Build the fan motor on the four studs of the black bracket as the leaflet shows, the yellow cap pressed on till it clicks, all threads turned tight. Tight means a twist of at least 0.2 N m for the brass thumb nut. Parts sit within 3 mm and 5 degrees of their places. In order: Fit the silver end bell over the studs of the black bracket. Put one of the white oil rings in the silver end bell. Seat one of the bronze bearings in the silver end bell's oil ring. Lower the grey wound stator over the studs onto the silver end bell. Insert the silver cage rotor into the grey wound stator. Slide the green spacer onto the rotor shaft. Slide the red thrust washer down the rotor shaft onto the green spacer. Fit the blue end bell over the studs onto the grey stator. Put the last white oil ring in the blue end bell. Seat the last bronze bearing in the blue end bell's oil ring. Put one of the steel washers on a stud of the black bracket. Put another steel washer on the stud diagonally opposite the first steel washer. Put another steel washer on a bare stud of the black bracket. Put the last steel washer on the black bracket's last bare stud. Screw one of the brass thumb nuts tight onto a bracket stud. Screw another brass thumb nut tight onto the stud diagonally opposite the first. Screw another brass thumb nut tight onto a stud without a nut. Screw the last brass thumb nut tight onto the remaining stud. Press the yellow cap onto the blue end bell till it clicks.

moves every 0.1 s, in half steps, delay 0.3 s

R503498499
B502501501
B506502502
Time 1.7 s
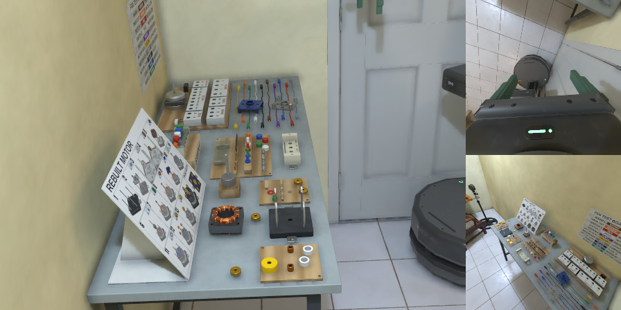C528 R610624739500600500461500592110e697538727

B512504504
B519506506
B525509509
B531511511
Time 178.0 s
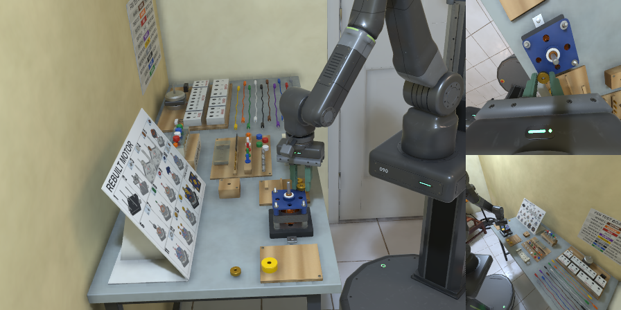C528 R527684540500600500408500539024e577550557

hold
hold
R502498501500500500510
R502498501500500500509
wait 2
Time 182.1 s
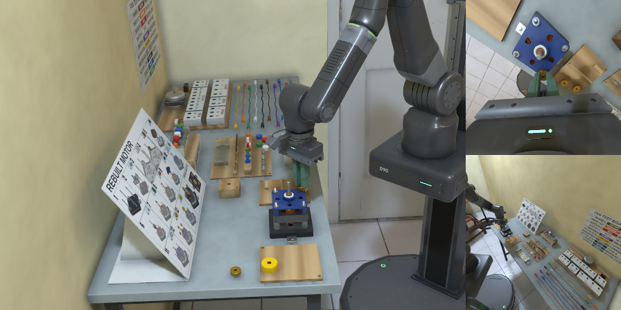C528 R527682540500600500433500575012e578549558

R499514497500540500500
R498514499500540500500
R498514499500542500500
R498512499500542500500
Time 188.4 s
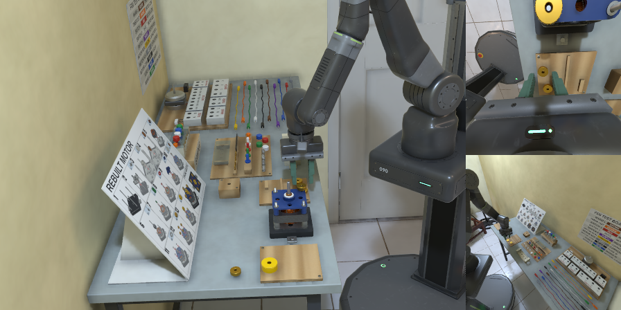C528 R529696565500600500400500497034e568552564

R503512499
R503526499
R503526499
R503518499
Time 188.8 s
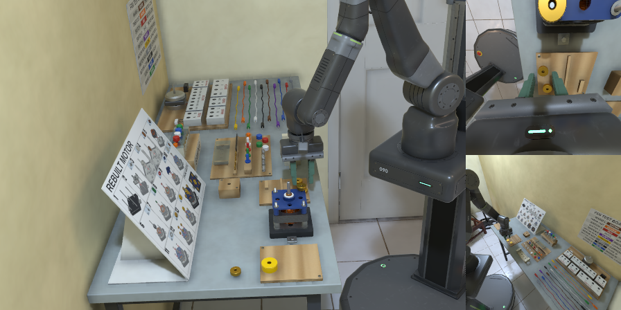C528 R529696565500600500400500495034e568553564

R502516501
R502514501
hold
hold
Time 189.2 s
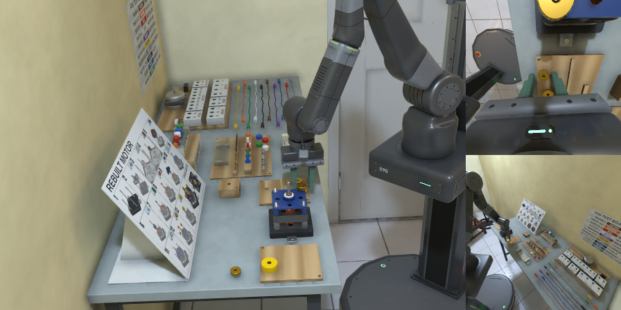C528 R530701565500600500400500495034e563556562

R502500501499500502483
hold
hold
hold
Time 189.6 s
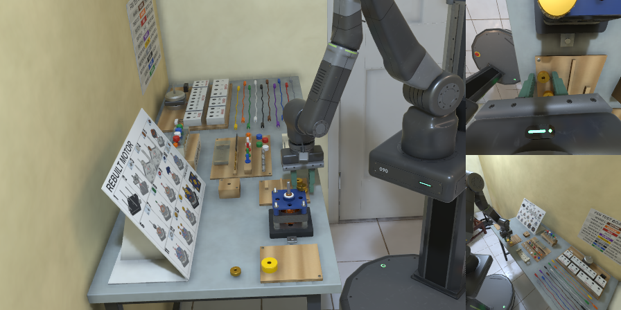C528 R530703565500600500400500495034e562557562

hold
hold
hold
R503498499500500500492
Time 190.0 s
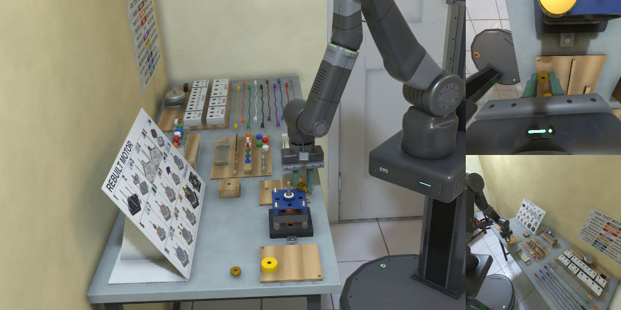C528 R530703565500600500400500495024e562557562

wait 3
R500476500
R499450495500496500500
R492432479500472500500
R483424462500448500500
R477418452500434500500
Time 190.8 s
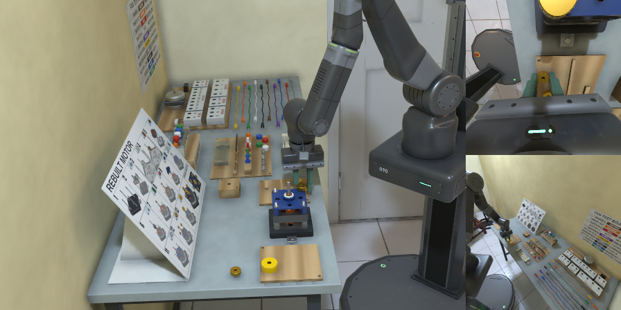C528 R529701565500600500400500495024e563556562

R476418446500428500500
R476424446500428500500
R476434446500428500500
R474450445500428500500
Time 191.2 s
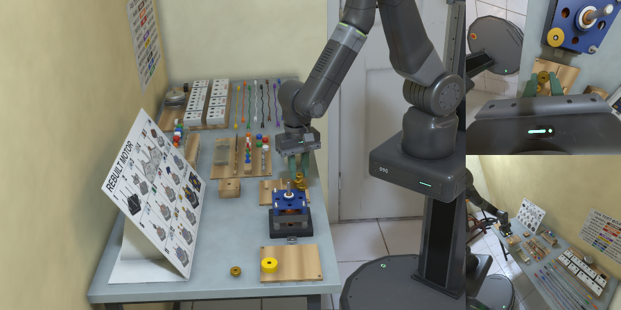C528 R526685557500600500408500462024e576548565

R474466445500428500500
R473482447499428502500
R475490448497428501500
R475496448500428500500
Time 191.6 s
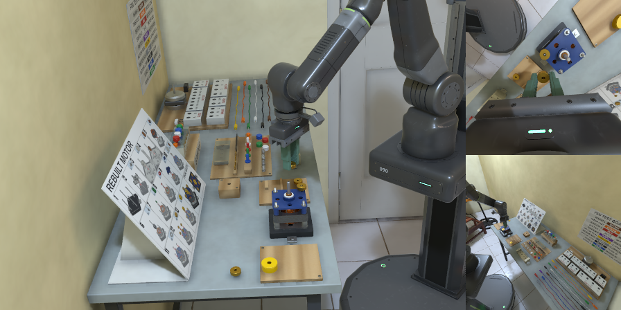C528 R520670545500600500442500418024e582545564

R475502448500430500500
R479510453500434500500
R483518462499440502500
R489526475497462501500
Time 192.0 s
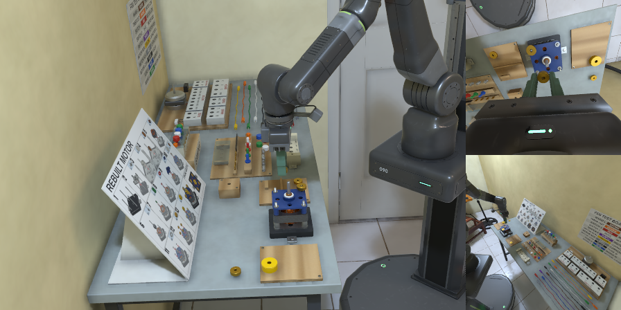C528 R514667533500600500495500400024e579548559

R494530487498484499500
R497520494500494500500
R501510498
R503502499
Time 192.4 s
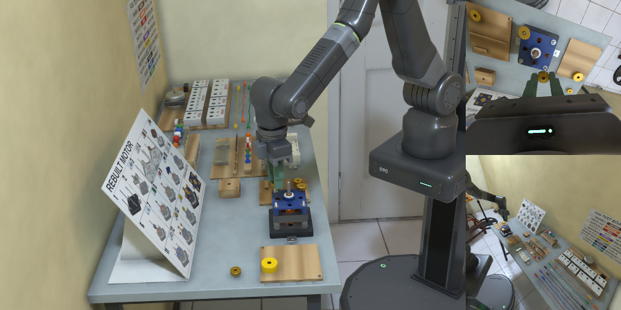C528 R510672525500600500536500407024e574553553

hold
R502500501
hold
hold
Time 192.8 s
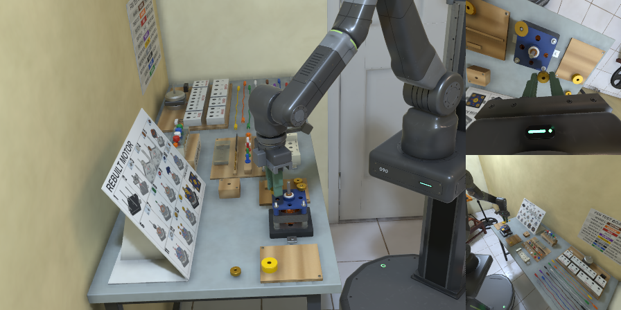C528 R509675523500600500539500408024e572554551

hold
R502514501
R503530499
R503530499
R502520501
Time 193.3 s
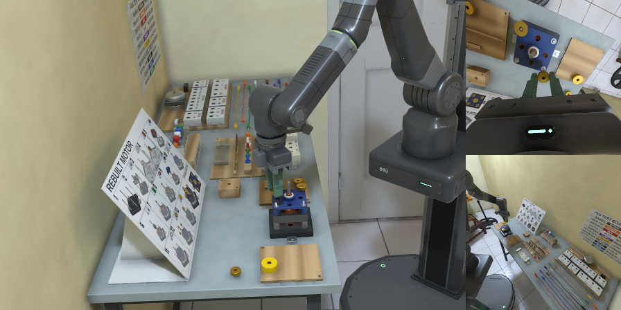C528 R509675523500600500538500408024e572555551

R502514501499498502500
R502512501
R502508501
hold
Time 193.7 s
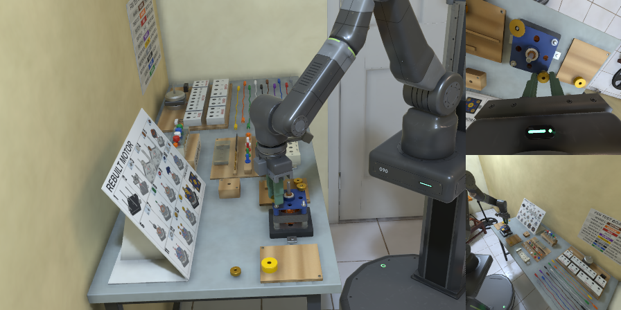C528 R509681523500600500538500408024e570557549

hold
R502500501500546500490
R502500501500592500500
R502500501500606500500
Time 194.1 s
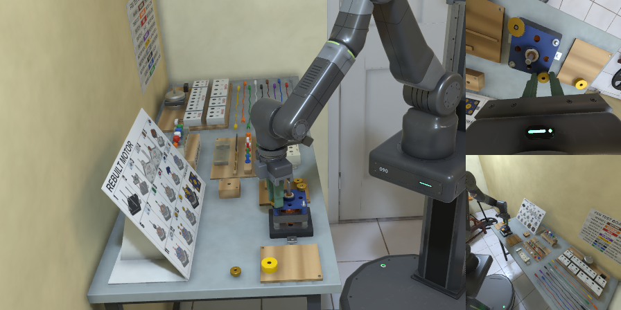C528 R509683523500600500539500408024e569558548

R502500501500606500500
R502500501498608499500
R502500501498608499500
R502500501500606500500
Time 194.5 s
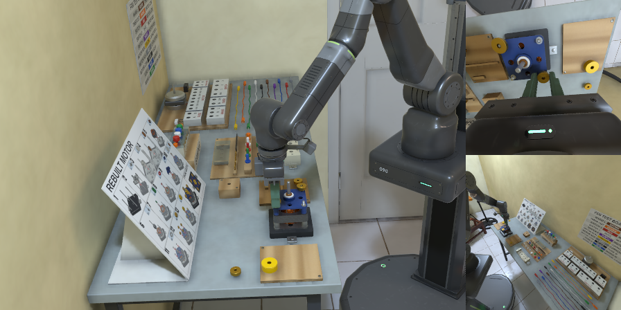C528 R509683523500600500485500401024e569558548

R502500501500606500500
R503500499500608500500
R502500501500608500500
R502500501500606500500
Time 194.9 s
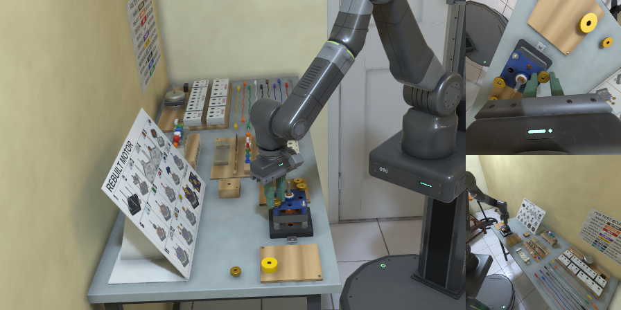C528 R509683523500600500417500444024e569558549

R502500501500606500500
R502500501500608500500
R500500500500608500500
R500500500500606500500
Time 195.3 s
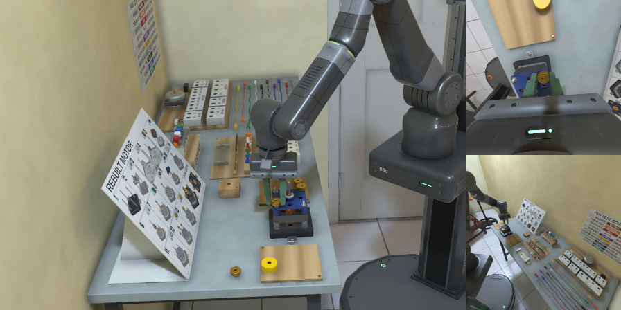C528 R509683523500600500403500522024e569558548

R500500500500606500500
R500500500499608502500
R500500500499608502500
R500500500499606502500
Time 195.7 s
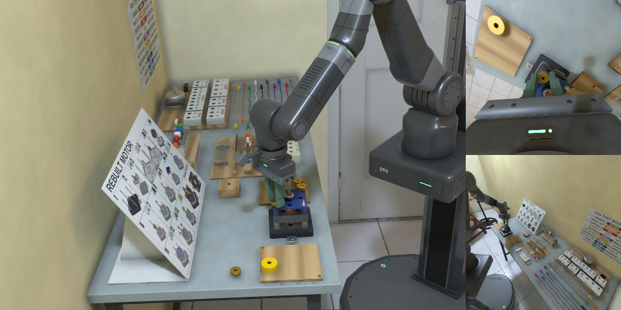C528 R509683523500600500450500587024e569558548

R502500501500606500500
R502500501498608499500
R502500501499608502500
R502500501499606502500
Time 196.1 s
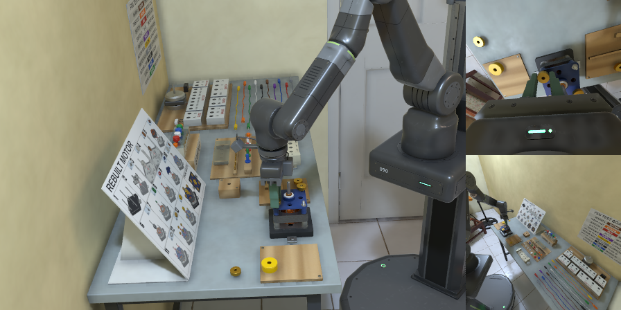C528 R509683523500600500530500596024e569558548

R502500501500606500500
R502500501500608500500
R502500501500608500500
R502500501500606500500
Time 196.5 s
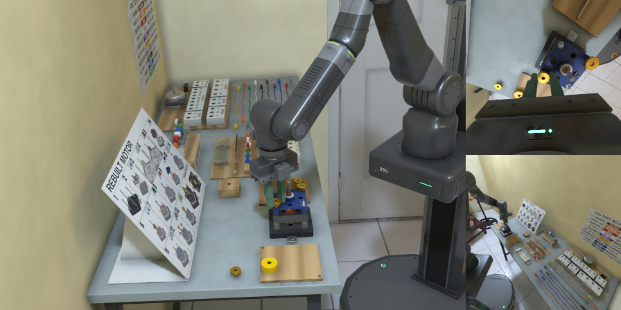C528 R509683523500600500590500543024e569558548

R502500501500600500510
R502500501500570500508
hold
R502500501500466500500
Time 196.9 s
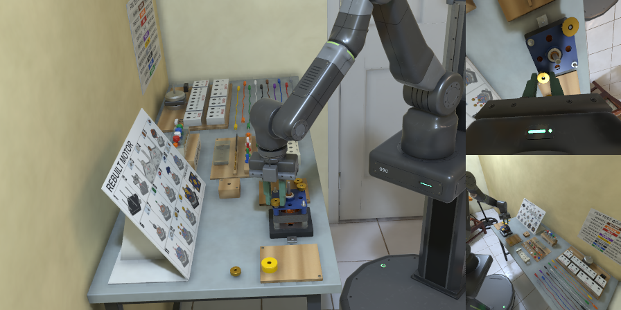C528 R509683523500600500593500463024e569558548

R502500501499416502500
R502498501499394502500
R502498501500390500500
R502498501500392500500
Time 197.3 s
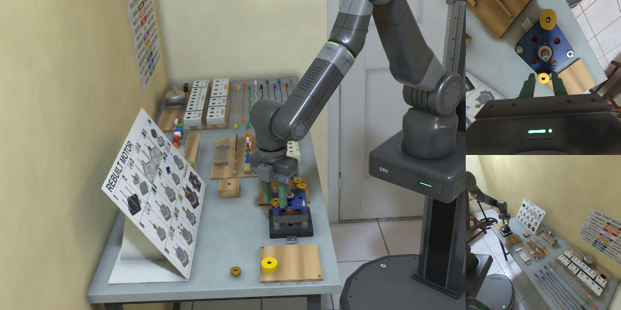C528 R509684523500600500584500446032e568558548

R502500501500392500500
R502498501500392500500
R502498501500392500500
R502498501500390500500
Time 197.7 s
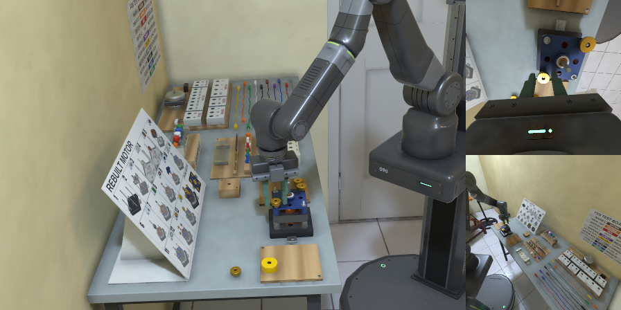C528 R509684523500600500597500525032e569558548

R502500501500390500500
R502500501500392500500
R502498501499392502500
R502498501499392502500
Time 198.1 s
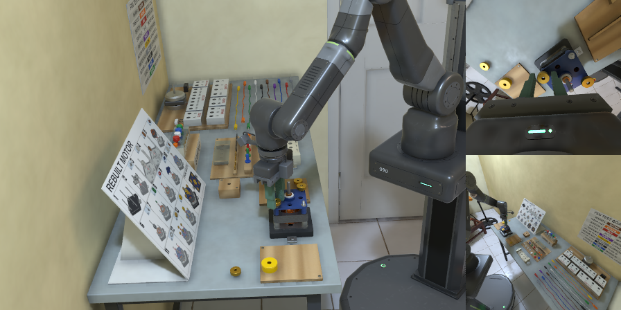C528 R509683523500600500546500589032e569558548

R502498501502392501500
R502498501502390501500
R503498499500390500500
R502498501500392500500
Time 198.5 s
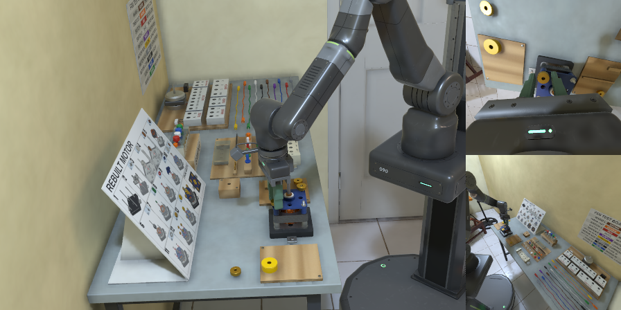C528 R509684523500600499465501594032e569558549

R502500501500392500500
R502500501500392500500
R500498500499392502500
R500498500499392502500
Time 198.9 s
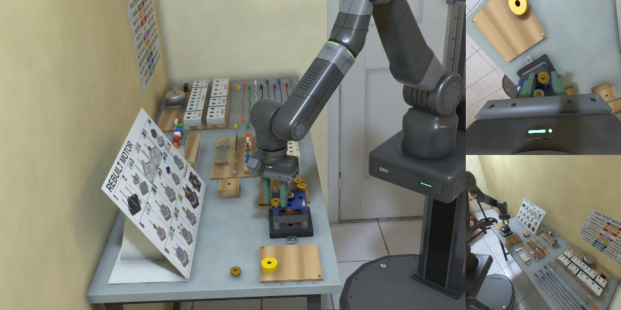C528 R509683523500600500407500537032e569558548

R502498501500392500500
R502498501502390501500
R502498501501390503500
R503498499500392500500
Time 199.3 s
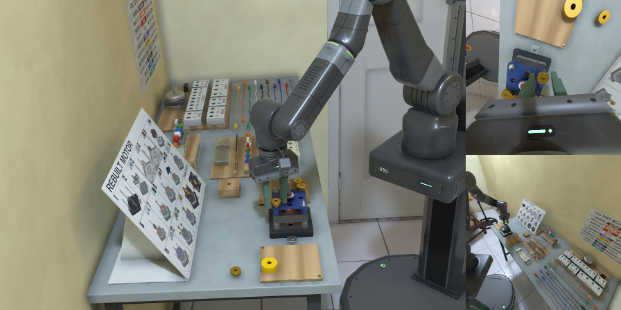C528 R509684523500600499410500456032e568558548

R502500501500392500478
R502500501500392500500
R502498501500398500500
R502498501500438500500
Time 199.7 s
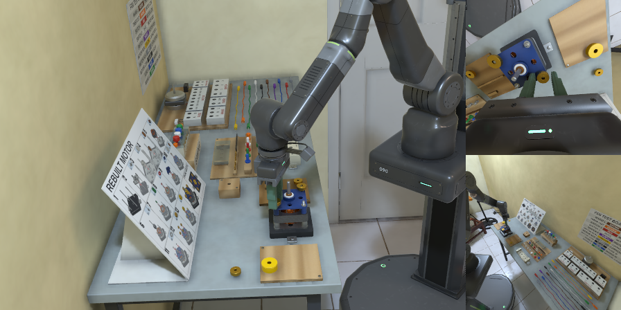C528 R509683523500600500473500404032e569558548

R502498501500480500500
hold
hold
hold
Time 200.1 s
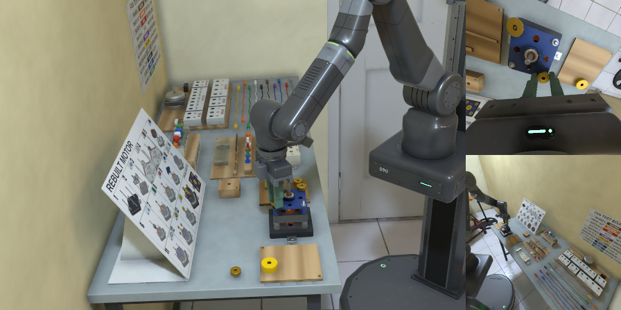C528 R509684523500600500540500408024e568558548

hold
R502498501500546500500
R502498501500592500500
R502498501500606500500
R502498501500606500500
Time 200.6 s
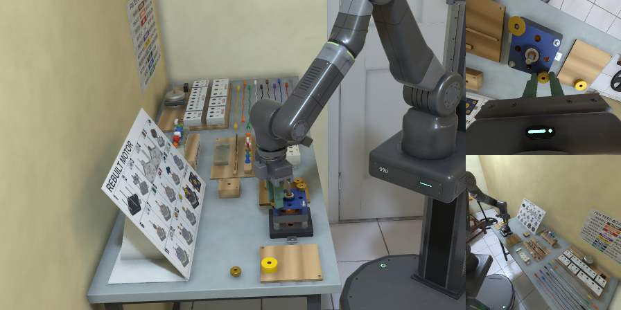C528 R509684523500600500536500407024e568558548

R503498499500606500500
R503498499500608500500
R503498499499608502500
R503498499499608502500
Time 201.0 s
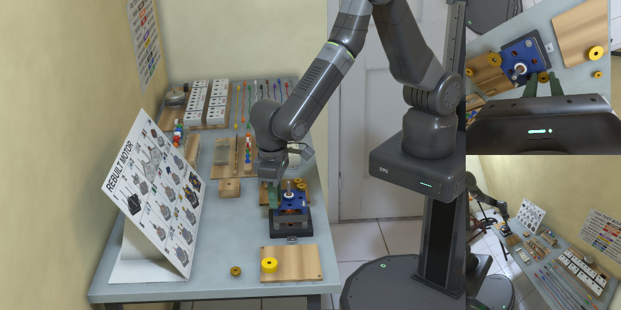C528 R509684523500600500458500409024e568558548

R503498499500608500500
R503500499498606499500
R501500498498606499500
R501500498500608500500
